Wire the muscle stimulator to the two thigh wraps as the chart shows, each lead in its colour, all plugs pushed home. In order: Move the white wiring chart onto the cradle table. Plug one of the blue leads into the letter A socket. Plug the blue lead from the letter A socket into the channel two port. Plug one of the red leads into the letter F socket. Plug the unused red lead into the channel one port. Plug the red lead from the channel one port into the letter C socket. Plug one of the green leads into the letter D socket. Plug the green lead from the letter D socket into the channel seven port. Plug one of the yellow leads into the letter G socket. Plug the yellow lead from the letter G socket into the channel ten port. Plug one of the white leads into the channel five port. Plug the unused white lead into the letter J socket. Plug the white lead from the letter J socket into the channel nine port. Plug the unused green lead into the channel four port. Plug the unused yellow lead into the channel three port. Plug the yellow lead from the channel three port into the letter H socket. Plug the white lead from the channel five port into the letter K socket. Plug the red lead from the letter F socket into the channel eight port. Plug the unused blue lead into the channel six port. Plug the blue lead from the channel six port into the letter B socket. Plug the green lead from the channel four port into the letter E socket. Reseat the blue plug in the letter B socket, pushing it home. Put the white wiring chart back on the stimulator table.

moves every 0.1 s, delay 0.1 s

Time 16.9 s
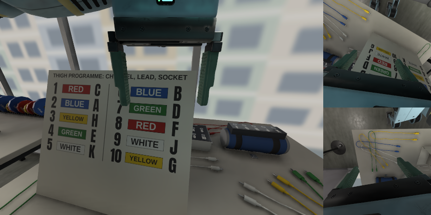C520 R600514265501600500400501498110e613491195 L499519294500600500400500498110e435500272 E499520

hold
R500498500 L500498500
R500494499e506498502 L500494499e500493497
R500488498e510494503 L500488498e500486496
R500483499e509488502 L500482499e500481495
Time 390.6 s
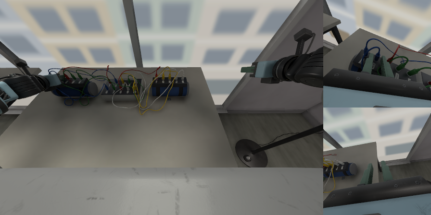C554 R586574347493559581600500509024e641539244 L360600366476548584596500527022e358547249 E500554

L508468470496500499500
L505469477489499497500
L504471484485500496500
L504471487483500496500
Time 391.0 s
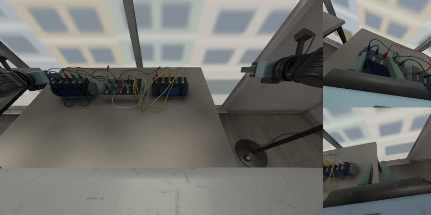C554 R586574347493559581600500509024e641539245 L363588355477554581596500528060e355545238 E500554

L504469488482500495500
L504473490485500496500
L503481493491500497500e503489505
L501490497495500498500e502492504
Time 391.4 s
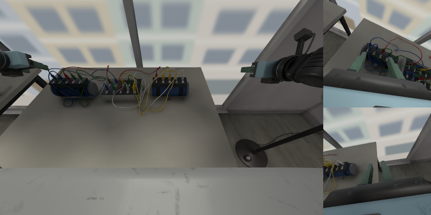C554 R586574347493559581600500509024e641539245 L365575349481574565596500527060e355540239 E500554

Le501496502
hold
L500500500
hold
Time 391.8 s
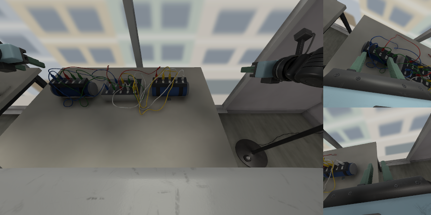C554 R586574347493559581600500509024e641539245 L365573349483577562596500527060e356538240 E500554

L500500500
L499497503502499500500
L497492508505498500500
L494486514508497500500
L493479518511497500500
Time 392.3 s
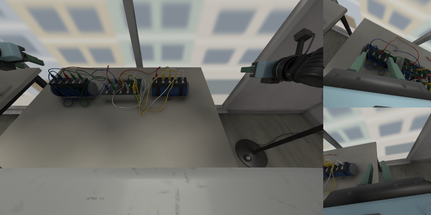C554 R586574347493559581600500509024e641539245 L364570351482573565596498529060e356538241 E500554

L492473522514496500500
L491467526516495499500
L490460528519496499500
L490453529522497499500e504491508
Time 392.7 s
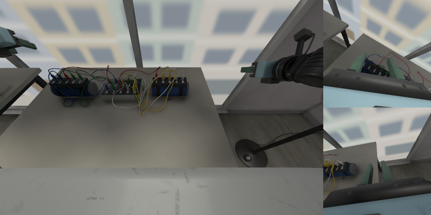C554 R586574347493559581600500509024e641539245 L360557361477558578594491534060e357536243 E500554

L492446529524498498500
L495440527525499497500
L498437525526501497500
L501433522527504498500e506491511
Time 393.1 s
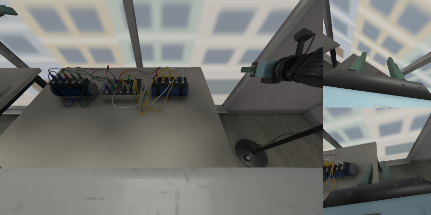C554 R586574347493559581600500509024e641539245 L357533374477527593592476530060e359533247 E500554

L506432518526507499500e507488512
L511434514524509499500e507491510
L515445510521512500500e507492512
L518458508517514502500e507493512
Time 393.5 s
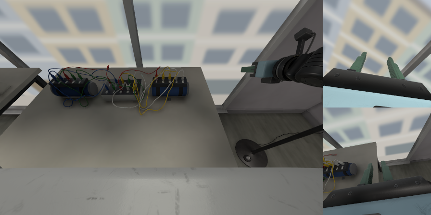C554 R586574347493559581600500509024e641539245 L360504382488490599594466508060e362529252 E500554

L521471507512516503500
L524480505507518504500
L525490503503519505500e507493508
L525498502499518506500e507494510
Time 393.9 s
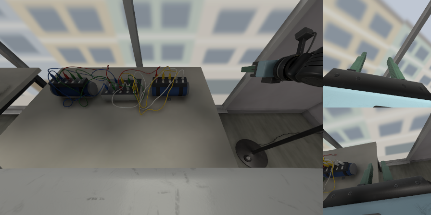C554 R586574346493559581600500509024e641539244 L370491384514475596594472479060e365525256 E500554

L524509502493518507500e507497511
L522516500489517507500e507496510
L518523498485515507500e508492507
L513528497482513507500e509493509
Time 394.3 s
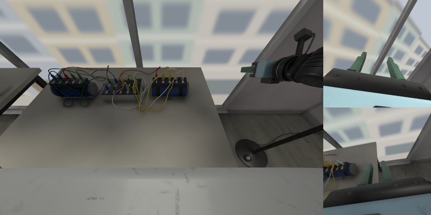C554 R586574347493559581600500509024e641539244 L380496385541489591588477458060e368523261 E500554

L508530494480510507500e508493508
L502534493477507506500e509493507
L496535490476504506500e508493508
L492534488475501506500e508494507
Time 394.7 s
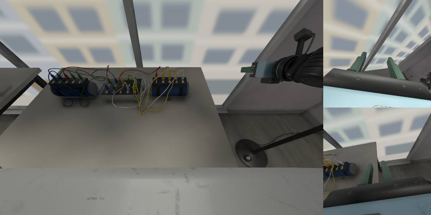C554 R586574347493559581600500509024e641539245 L383510382552521583584471454060e372520264 E500554

L489532486475499506500e508495507
L486529485476497505500e508496506
L484527484478495504500e507495506
L484523483479494504500e507495505
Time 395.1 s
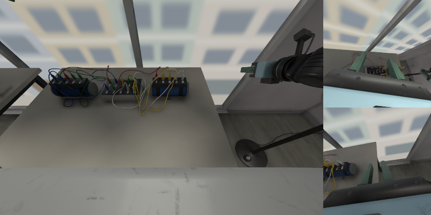C554 R586574347493559581600500509024e641539245 L377524376548553570587463469060e375518267 E500554

L484518482481493504500e505496504
L486514484484493503500
L487513485486494503500
L489508488488494502500
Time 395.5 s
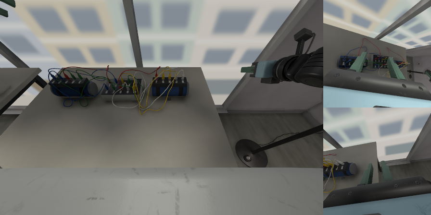C554 R586574347493559581600500509024e641539245 L371532368538572557591461489060e377516269 E500554

L491506490491495502500
L494505493494497502500
L497503496497498501500
hold
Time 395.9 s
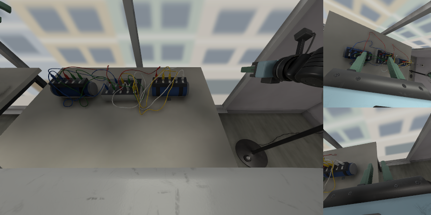C554 R586574347493559581600500509024e641539245 L367534364533580551593463499060e378515270 E500554

L500500500499500500500
hold
hold
hold
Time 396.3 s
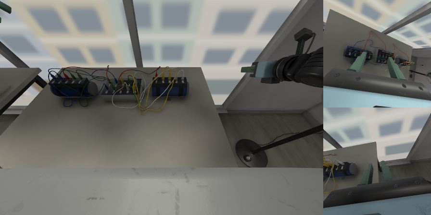C554 R586574346493559581600500509024e641539244 L367534364532581550593463500060e379514270 E500554

B500501500
B500503500
B499506500
B498508500
B498510500
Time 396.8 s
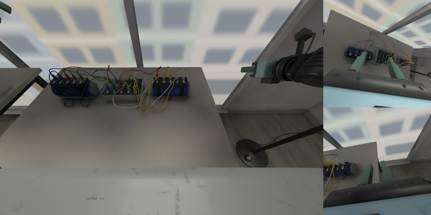C554 R586574346493559581600500509024e641539244 L367534364532581550593463500060e379514270 E500554

L499500499 B498512500
B498514500
B497516500
B496518500
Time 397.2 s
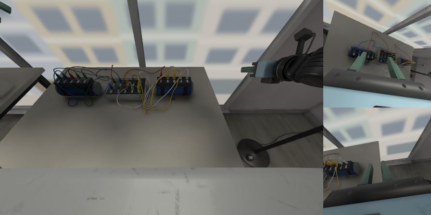C554 R586574346493559581600500509024e642539245 L367534364532581550593463500060e379514270 E500554

B496520500
B496521500
B496523500
B495525500
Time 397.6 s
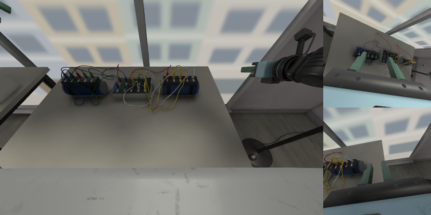C554 R586574347493559581600500509024e642539245 L367534364532580550593463500060e380514270 E500554

B495527500
B495529500
B494531500
B494532500
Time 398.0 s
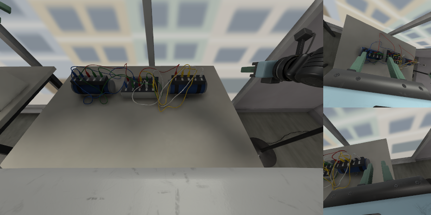C554 R586574347493559581600500509024e642539245 L367534364532580550593463500060e380514270 E500554

B494532500
B494534500
B493535500
B493536500
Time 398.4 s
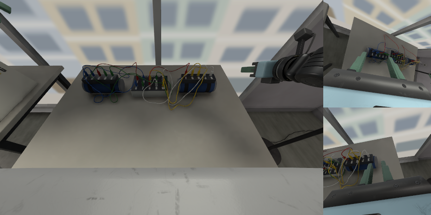C554 R586574347493559581600500509024e641539244 L367534364532581550593463500060e378514270 E500554

B493537500
B493538500
B493538500
B493539500
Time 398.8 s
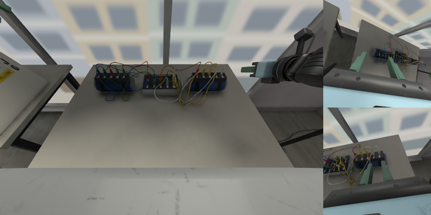C554 R586574347493559581600500509024e643539245 L367534364532580550593463500060e381514270 E500554

B493539500
B493539500
B492540500
B492540500
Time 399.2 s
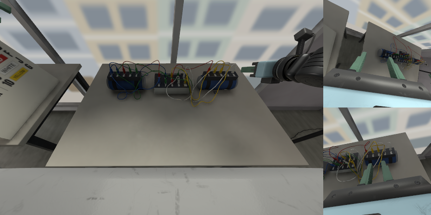C554 R586574347493559581600500509024e643539245 L367534364532580550593463500060e381514270 E500554

B493540500
B493540500
B493540500
B492539500
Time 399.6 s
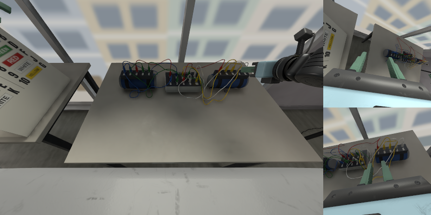C554 R586574346493559581600500509024e643539245 L367534364532580550593463500060e381514270 E500554

B492539500
B493538500
B494537500
B493536500
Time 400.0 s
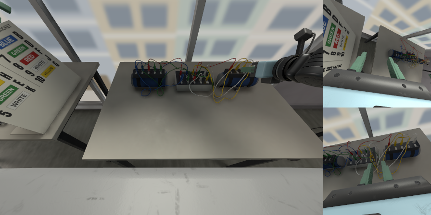C554 R586574347493559581600500509024e643539245 L367534364532580550593463500060e381514271 E500554

B493535500
B494534500
B494533500
B494531500
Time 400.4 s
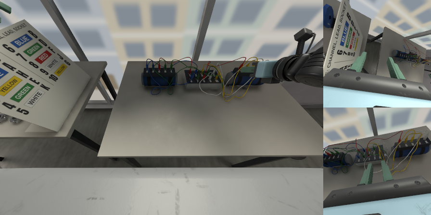C554 R586574347493559581600500509024e643539245 L367534364532580550593463500060e381515271 E500554

B494530500
B495529500
B495527500
B495525500
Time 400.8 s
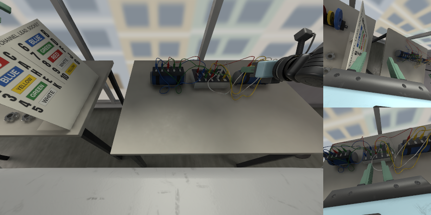C554 R586574347493559581600500509024e642539245 L367534364532580550593463500060e380515271 E500554

B496524500
B496522500
B496520500
B496518500
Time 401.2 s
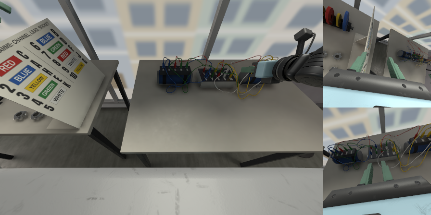C554 R586574346493559581600500509024e642539245 L367534364533580550593463500060e380514270 E500554

B497516500
B498514500
B498512500
B498510500
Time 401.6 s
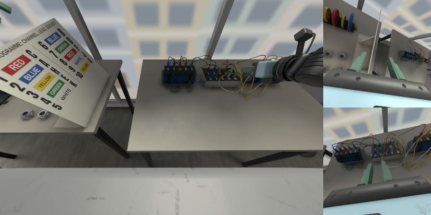C554 R586574347493559581600500509024e642539245 L367534364533580550593463500060e379514270 E500554

B498507500
B499505500
B500503500
hold
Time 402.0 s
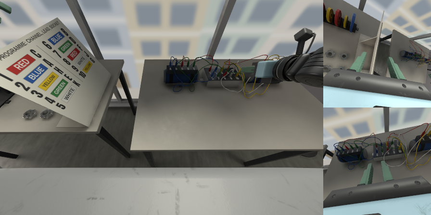C554 R586574347493559581600500509024e641539245 L367534364533580550593463500060e379515270 E500554

hold
hold
hold
hold
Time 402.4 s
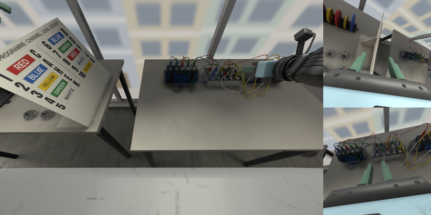C554 R586574347493559581600500509024e641539245 L367534364532580550593463500060e379514270 E500554

L500501500
L502505501
L503510501
L506517501e488510492
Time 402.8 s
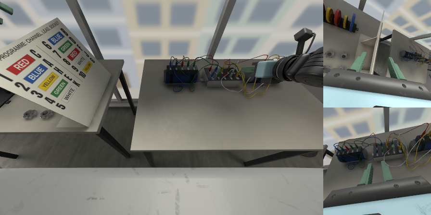C554 R586574347493559581600500509024e641539244 L367535364532580550593463500060e378515270 E500554

L508522501500499500500
L509524501
L510524501
L509522500
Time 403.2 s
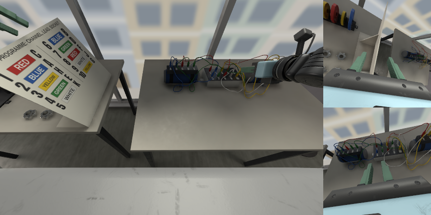C554 R586574347493559581600500509024e641539245 L371545365532581550593463501060e373519266 E500554

L507519500
L505514500
L504508500
L502503500
